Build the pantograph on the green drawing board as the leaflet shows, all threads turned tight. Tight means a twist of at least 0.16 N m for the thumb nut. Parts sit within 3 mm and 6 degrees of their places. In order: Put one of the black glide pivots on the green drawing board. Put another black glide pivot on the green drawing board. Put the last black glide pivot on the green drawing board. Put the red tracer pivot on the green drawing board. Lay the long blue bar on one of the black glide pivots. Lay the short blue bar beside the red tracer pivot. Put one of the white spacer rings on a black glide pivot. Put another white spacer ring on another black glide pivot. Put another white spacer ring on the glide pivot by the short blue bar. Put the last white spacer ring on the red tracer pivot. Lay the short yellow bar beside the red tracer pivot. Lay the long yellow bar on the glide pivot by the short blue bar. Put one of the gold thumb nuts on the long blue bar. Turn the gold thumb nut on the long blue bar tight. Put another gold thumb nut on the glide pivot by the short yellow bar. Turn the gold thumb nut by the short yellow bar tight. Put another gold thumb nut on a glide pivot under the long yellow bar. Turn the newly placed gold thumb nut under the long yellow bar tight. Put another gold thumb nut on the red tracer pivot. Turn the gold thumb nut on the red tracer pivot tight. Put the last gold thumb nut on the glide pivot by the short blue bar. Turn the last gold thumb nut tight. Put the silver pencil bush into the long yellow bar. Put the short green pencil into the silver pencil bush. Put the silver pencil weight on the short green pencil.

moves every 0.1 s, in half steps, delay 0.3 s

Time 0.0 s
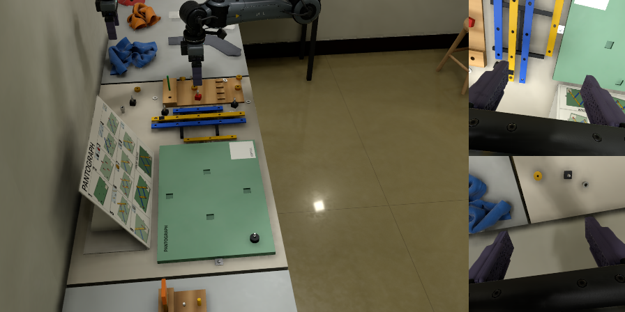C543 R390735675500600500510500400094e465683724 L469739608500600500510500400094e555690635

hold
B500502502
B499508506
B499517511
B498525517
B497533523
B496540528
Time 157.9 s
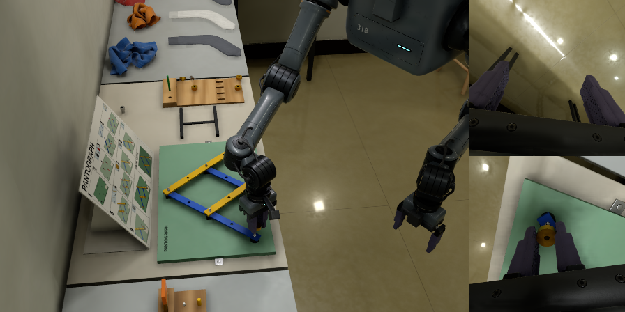C543 R516786486500600500420500440024e534714563 L621776469500600500565500424094e675727541

hold
hold
hold
hold
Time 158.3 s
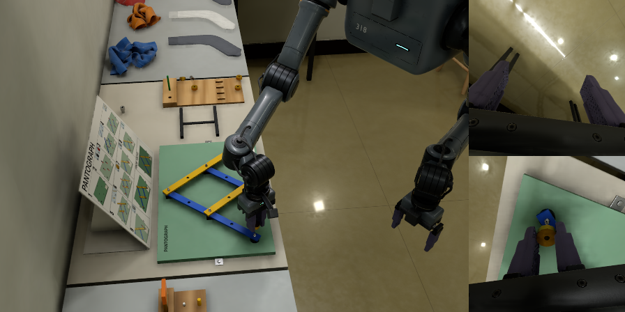C543 R516786487500600500420500440024e534715563 L621776469500600500565500424094e675727541

hold
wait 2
R500518500
R500536502
R498536502
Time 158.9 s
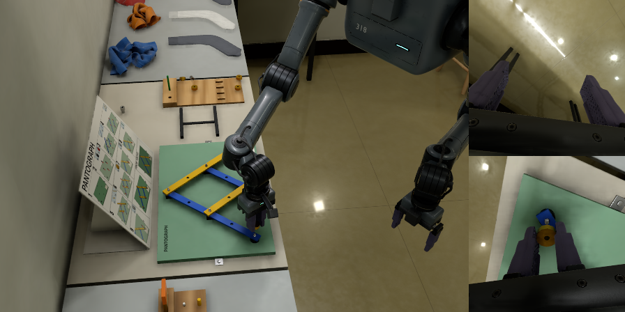C543 R516786487500600500420500440024e534715563 L620776469500600500565500424094e675727541

R498528500
R498520500
R500514500
hold
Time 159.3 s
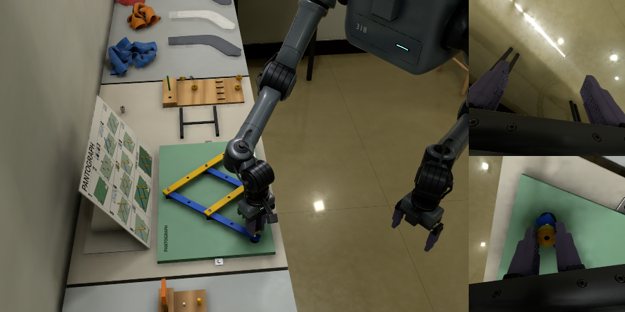C543 R516792487500600500420500440024e532713564 L621776469500600500565500424094e675727541

R500502500
hold
hold
R500502500500546500500e491492495
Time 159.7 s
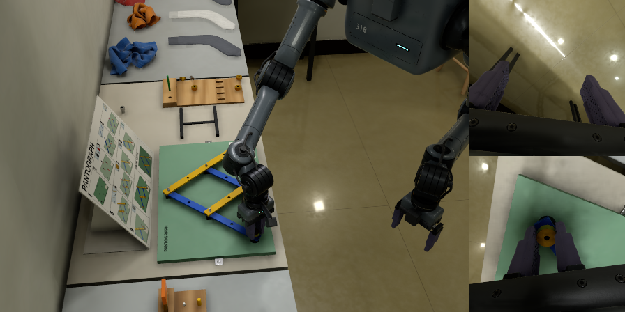C543 R515795487500600500420500440024e531712563 L620776469500600500565500424094e675726541

R500502500500592500500
R500502500500606500500
R500502500500610500500
R500502500500610500500
R500502500500608500500
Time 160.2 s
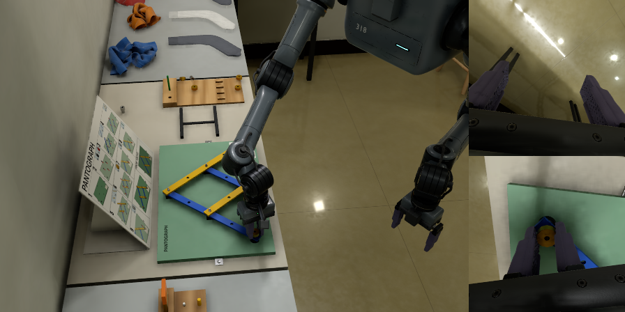C543 R515795487500600500404500471023e530712563 L620776469500600500565500424094e675727541

R500502500500608500500
R500502500500610500500
R500502500500610500500
R500502500500608500500
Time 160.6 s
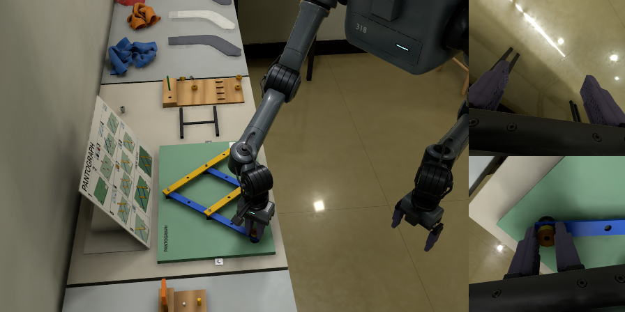C543 R515795487500600500414500552023e537717566 L620776469500600500565500424094e675727541

R500502502500608500500
R500502502500610500500
R500502502500610500500
R500502500500610500500
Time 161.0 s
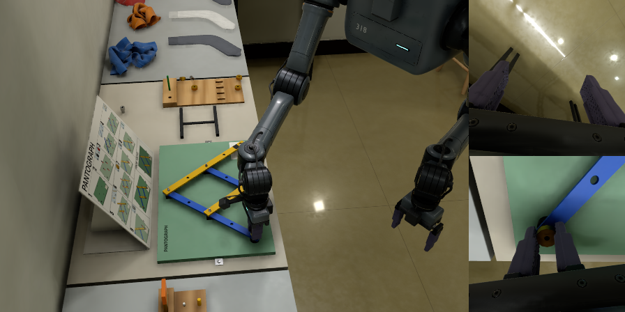C543 R515795487500600500481500598023e544722568 L621776469500600500565500424094e675727541

R500502500498608500500
R500502500498608500500
R500502502500610498500
R500502500500610500500
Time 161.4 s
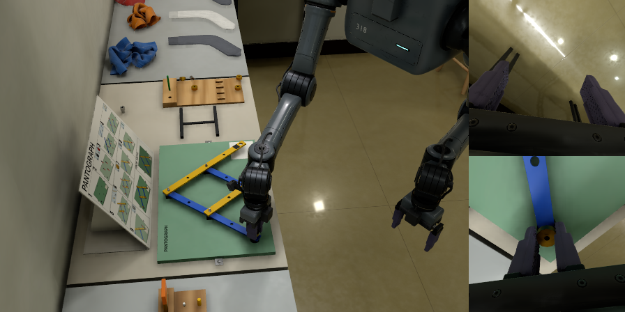C543 R515795487500600501560500580023e549724569 L621776469500600500565500424094e675727541

R500502500500608500500e506500499
R500502500498608500500e500502504
R500502500498608500500e500500504
R500502500500608500500e500500502
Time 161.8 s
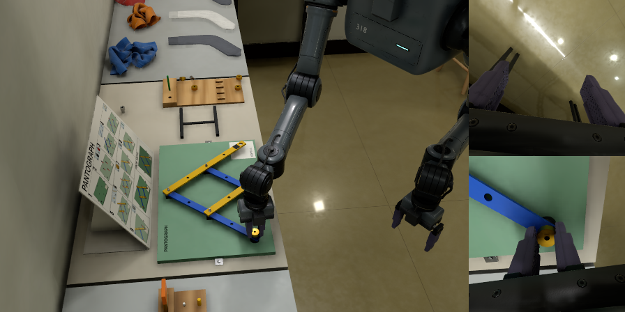C543 R515795487500600501600500508023e553724568 L621776469500600500565500424094e675727541

R500502500500608500500e500502502
R500502500500608500500e500502502
R500502500500608500500
R500502500500608500500e502498500
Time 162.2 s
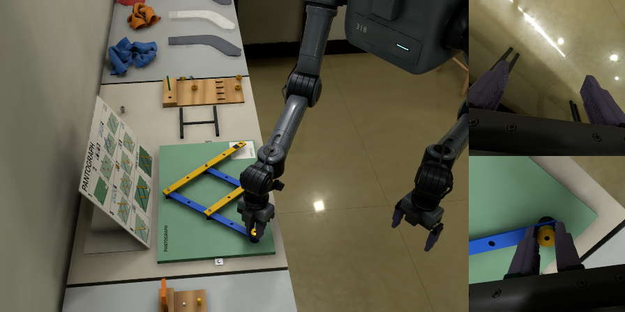C543 R516795487500600500573500432023e553724568 L621776469500600500565500424094e675727541

R500502500500608500500e497500504
R500502500500608500500e498500502
R500502500500606500500e498500502
R500502500500608502500
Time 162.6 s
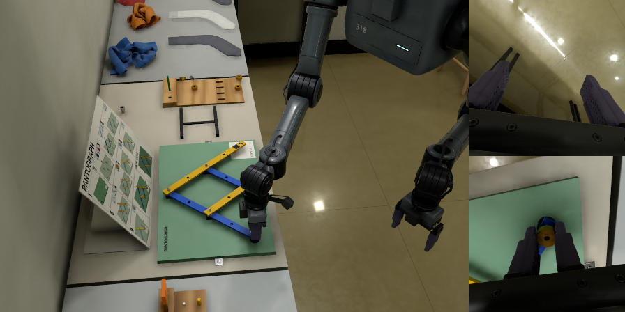C543 R516795487500600500498500400023e553724568 L621776469500600500565500424094e675727541

R500502500500608500500e502500498
R500502500500608500500e496502502
R500502500500608500500e496500502
R498502500500600500500
